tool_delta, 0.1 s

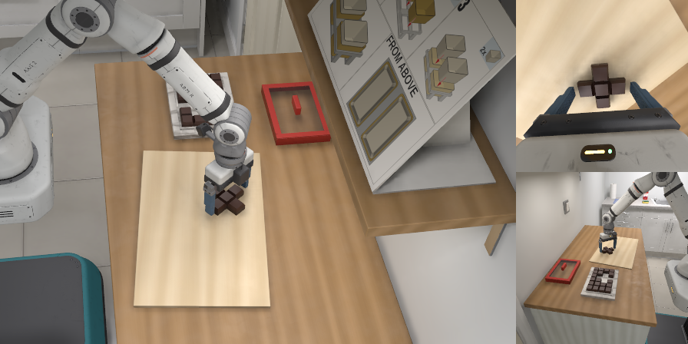R 43 1412 1239, 0 100 0, 65 0 76, 104. Base. Camera 2303, 6 73 68, 100 -8 0

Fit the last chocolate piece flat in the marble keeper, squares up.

R500499499500500500482 B500500500
